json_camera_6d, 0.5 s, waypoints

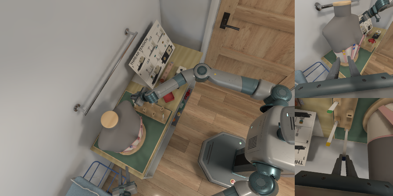R -110 -10 1411, -54 0 84, -45 84 -28, 14. L -144 441 1151, -15 -47 87, 94 -35 -2, 30. Base. Camera 1571, -13 -38 -92
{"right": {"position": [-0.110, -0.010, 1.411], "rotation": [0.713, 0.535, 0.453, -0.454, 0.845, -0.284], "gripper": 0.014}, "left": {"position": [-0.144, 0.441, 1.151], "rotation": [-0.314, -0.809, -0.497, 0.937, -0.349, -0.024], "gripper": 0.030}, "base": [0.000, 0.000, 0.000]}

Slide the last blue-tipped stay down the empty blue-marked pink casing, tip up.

{"right": {"position": [-0.114, -0.027, 1.362], "rotation": [0.712, 0.536, 0.454, -0.454, 0.844, -0.285], "gripper": 0.000}, "left": {"position": [-0.145, 0.441, 1.152], "rotation": [-0.314, -0.809, -0.497, 0.937, -0.349, -0.024], "gripper": 0.030}, "base": [0.000, 0.000, 0.000]}
